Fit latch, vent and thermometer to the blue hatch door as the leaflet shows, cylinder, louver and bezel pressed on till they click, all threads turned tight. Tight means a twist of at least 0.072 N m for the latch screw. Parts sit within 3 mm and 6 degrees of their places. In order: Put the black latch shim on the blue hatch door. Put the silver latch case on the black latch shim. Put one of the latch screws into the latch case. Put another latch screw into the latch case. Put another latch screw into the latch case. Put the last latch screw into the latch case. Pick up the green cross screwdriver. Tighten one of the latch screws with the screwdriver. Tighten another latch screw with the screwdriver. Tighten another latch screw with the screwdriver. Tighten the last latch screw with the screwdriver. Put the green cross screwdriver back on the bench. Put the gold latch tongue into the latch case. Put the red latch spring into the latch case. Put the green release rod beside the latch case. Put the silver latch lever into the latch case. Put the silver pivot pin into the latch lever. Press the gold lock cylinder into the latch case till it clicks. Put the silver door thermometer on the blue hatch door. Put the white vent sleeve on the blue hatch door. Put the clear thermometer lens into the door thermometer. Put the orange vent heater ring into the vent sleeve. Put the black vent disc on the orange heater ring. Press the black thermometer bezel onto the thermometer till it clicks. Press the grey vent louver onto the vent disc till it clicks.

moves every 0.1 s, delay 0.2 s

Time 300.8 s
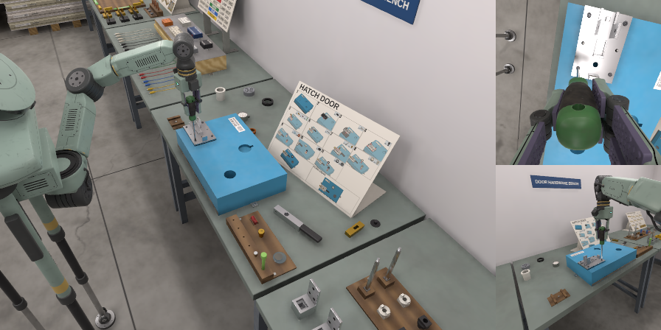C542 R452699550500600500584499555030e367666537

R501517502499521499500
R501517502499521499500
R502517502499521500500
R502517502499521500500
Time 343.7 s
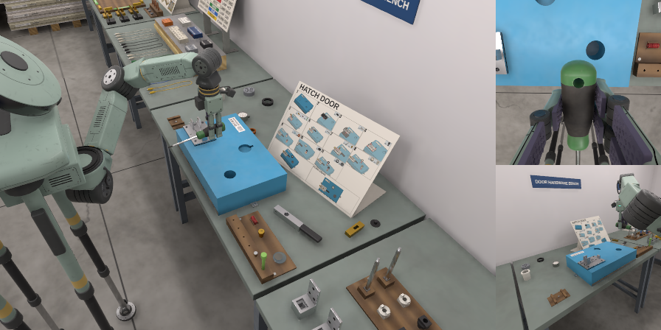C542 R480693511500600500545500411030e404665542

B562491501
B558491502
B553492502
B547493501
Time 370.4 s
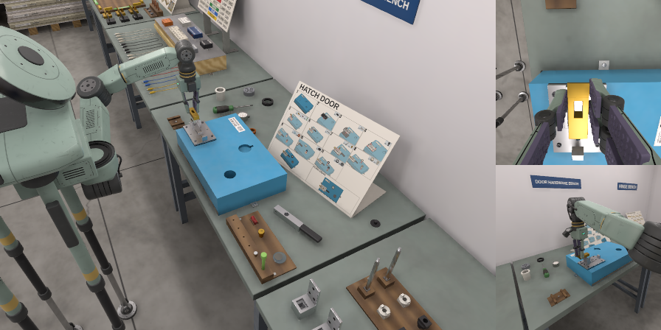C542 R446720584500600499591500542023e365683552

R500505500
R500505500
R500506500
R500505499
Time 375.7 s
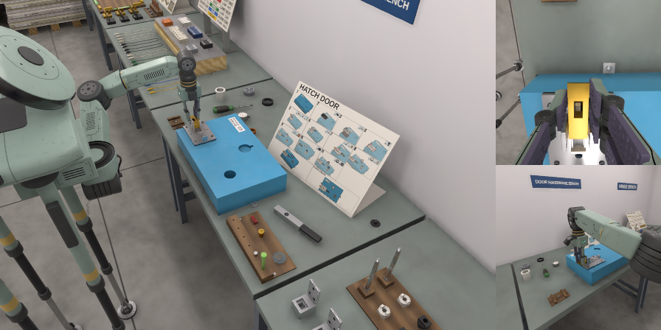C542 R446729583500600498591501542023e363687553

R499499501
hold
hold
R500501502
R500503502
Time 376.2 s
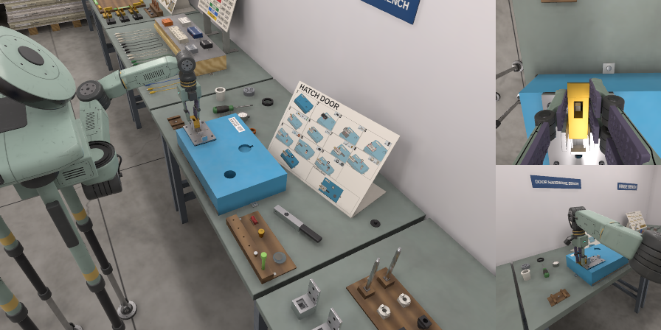C542 R446729583500600499591500542023e363687553

R500505502
R499505501
R499504501
hold
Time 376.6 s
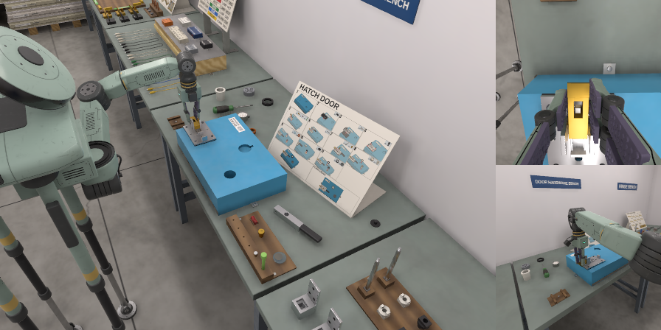C542 R446731583500600499591501542023e363688553

R500500500500500500500
R500500501
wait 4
R500500501501500500511
hold
hold
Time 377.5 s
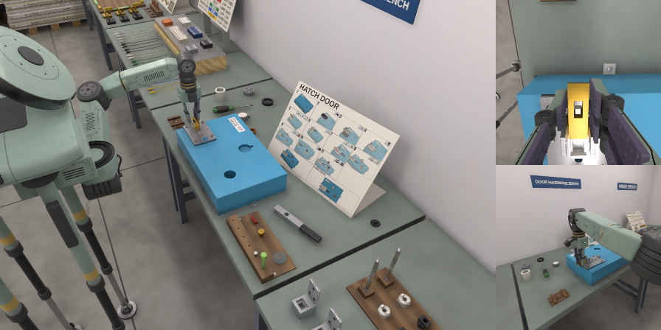C542 R446731583500600499591500542023e363688553

hold
hold
R499495500
R500486500
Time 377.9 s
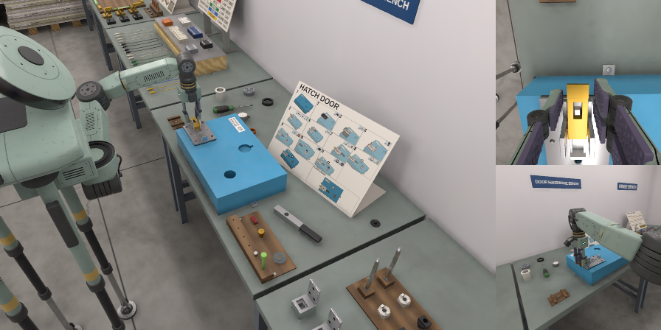C542 R446731584500600500591500542034e363688553

R500473500
R500462500500500500497
R504463493499506500500
R511471481499514500500
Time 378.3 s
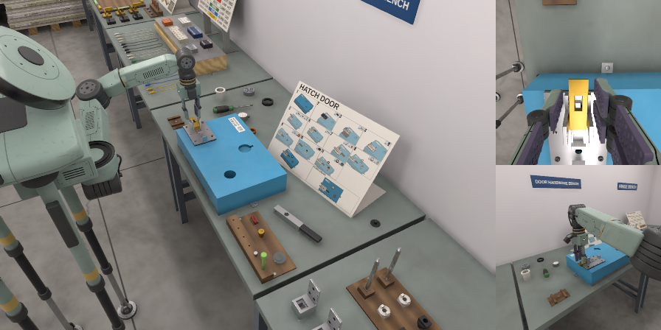C542 R446722584500600500591500542034e364682552

R517485470500523500500
R522498461500530500500
R524506457500533501500
R524508457500533500500
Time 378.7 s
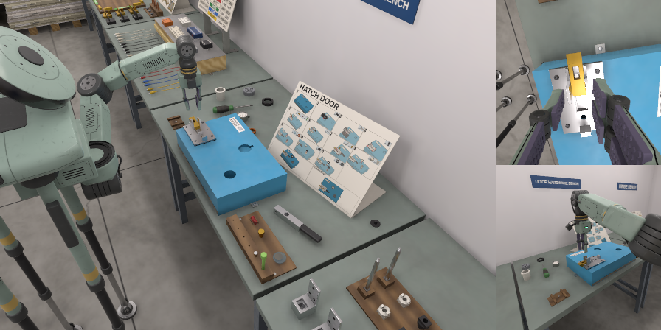C542 R451712574500600499598500518031e369679552

R523508457500532500500e516500503
R524508457500533500500e518494501
R524508457499533500500
R523508458499532500500
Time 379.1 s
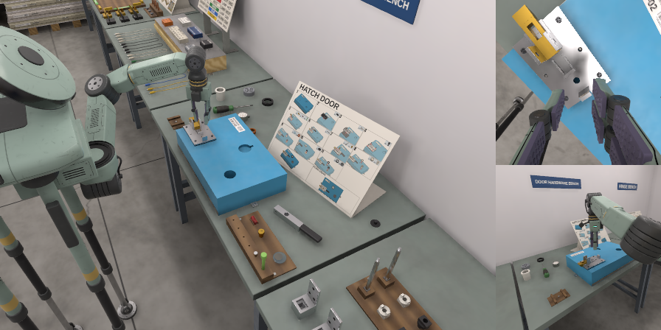C542 R461716555499600500595501467031e376679553

R524507458499532500500
R525507456500533499500
R524508456500533499500
R524508457499533500500
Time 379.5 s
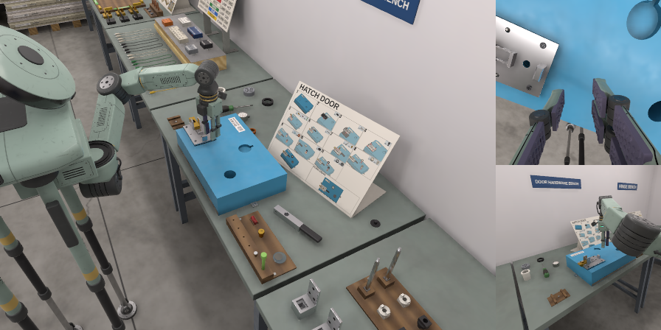C542 R470718538499600500572501431031e385681554

R523507458499532500500
R524507457500533499500
R524508457500532499500
R524508457499533500500e536494488
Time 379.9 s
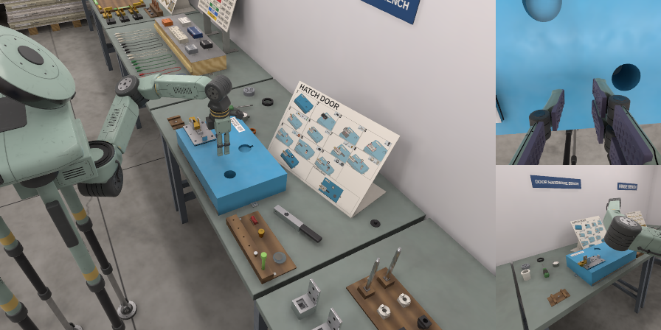C542 R481722519499600500529501404031e401683554

R524508457499533500500e537493485
R524507457500533499500
R524507457500533499500
R524507457500532500500
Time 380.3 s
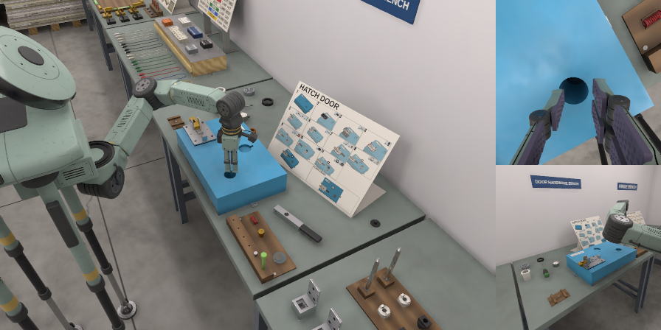C542 R492726497499600500473500404031e423683547

R523508457499533500500
R522510459499532499500
R520515464499530499500
R517521471500526499500
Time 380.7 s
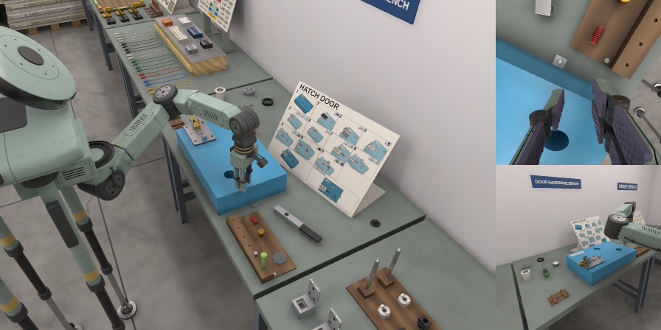C542 R503729478499600500430500429031e440686537

R512527479500518499500
R507530487
R503526494
R501518498
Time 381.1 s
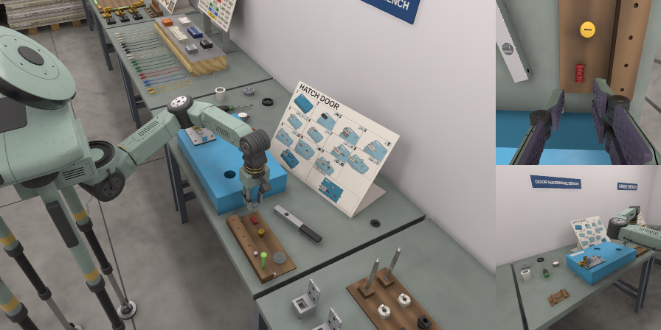C542 R509739466500600501410500456031e449693532

R500510499
R500504500500500500500
hold
hold
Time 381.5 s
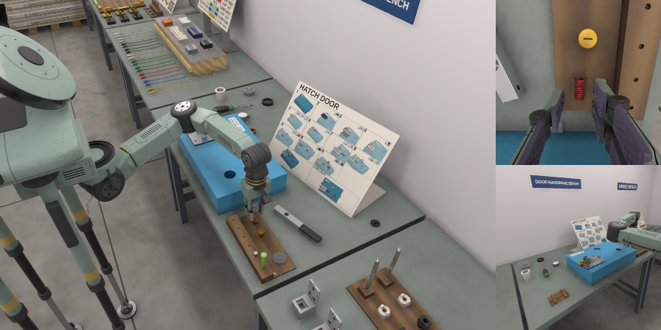C542 R509746465500600500410500456031e450695532

R500507499
R501514498499500500500
R501517498
R500516499
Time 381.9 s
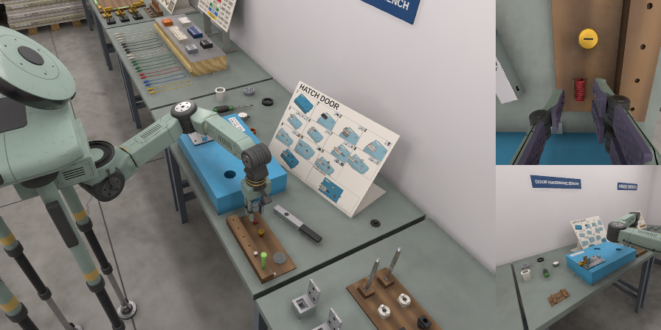C542 R509748465500600500410500456031e450697532

R500512500
R500508500
R499504500
hold
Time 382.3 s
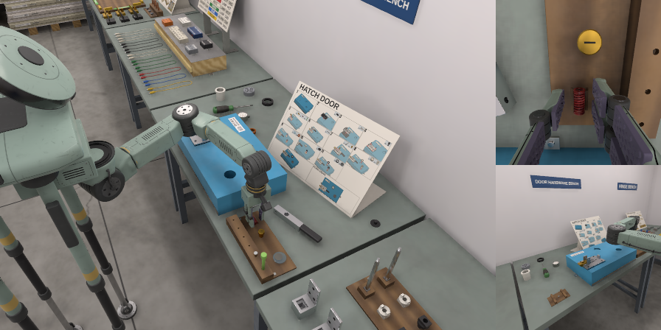C542 R510755465500600500410500456031e450699533

R500500500
R500500500500500500478
hold
R500500500
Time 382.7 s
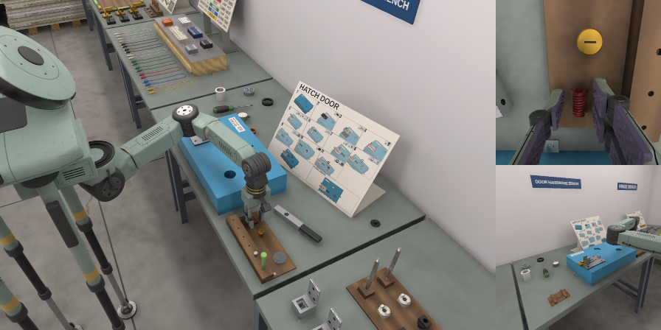C542 R510755465500600500410500456031e450700533

hold
hold
hold
R500499500
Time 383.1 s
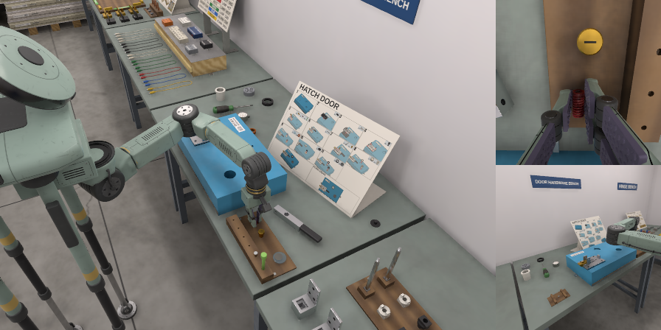C542 R510755465500600500410500456013e450700533

R500492500500500500496
R500484500500500500505
R500482500
R500485500
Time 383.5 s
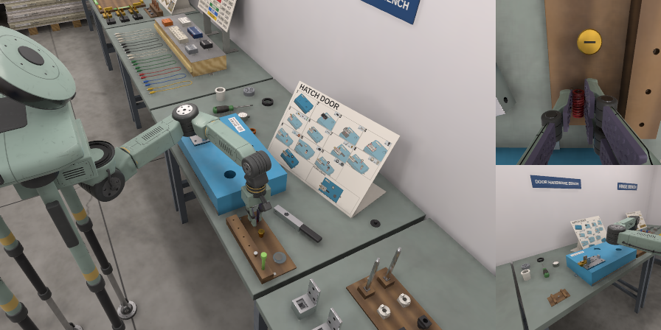C542 R510752465500600499410500456013e450698532

R500492500
hold
hold
hold
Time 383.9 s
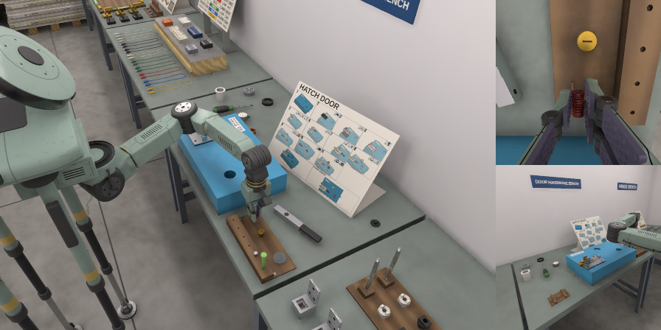C542 R510748465500600500410500456013e450696532

hold
R500490501
R499479503
R493468512e491488505
R487463523e483488512
R480469536e469484521
